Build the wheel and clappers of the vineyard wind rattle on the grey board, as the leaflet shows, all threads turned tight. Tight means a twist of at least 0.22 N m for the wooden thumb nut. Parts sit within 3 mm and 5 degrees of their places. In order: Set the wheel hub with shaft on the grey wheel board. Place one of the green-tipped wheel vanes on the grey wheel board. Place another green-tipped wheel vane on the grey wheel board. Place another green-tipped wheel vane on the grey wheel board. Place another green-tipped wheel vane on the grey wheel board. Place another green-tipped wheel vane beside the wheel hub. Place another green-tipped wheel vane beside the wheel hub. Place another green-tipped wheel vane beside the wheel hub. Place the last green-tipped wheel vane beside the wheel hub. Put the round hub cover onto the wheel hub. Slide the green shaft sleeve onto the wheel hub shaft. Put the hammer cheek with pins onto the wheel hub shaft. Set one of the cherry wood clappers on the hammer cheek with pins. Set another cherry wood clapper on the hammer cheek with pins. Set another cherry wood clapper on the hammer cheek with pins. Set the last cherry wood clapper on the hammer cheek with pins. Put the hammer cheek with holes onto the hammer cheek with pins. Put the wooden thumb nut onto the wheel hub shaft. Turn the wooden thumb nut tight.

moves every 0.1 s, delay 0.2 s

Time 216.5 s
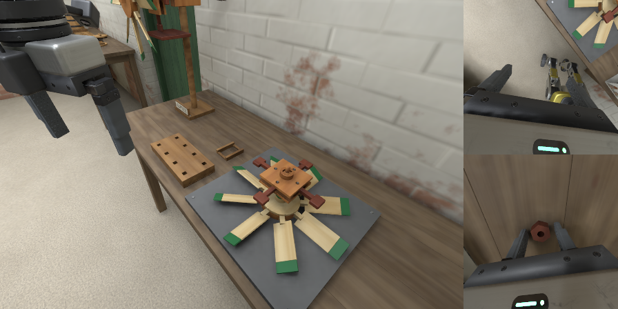C539 R659629266500600500564500576053e625537213 L450539314500600500594500466110e388490278

R500500500500500500460
R500500500500500500460
R500500500500500500490
R500500500500500500490
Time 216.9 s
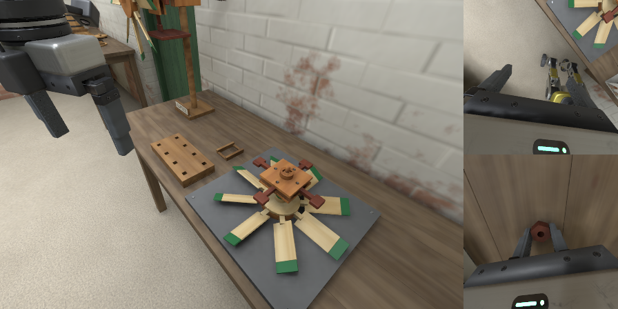C539 R659629266500600500564500576036e625537214 L450539314500600500594500466110e388490278

R500500500500500500490
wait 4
R500490500
R499480500500499500500
R496480503500497500500
R490485507500494501500
R481486513500488501500
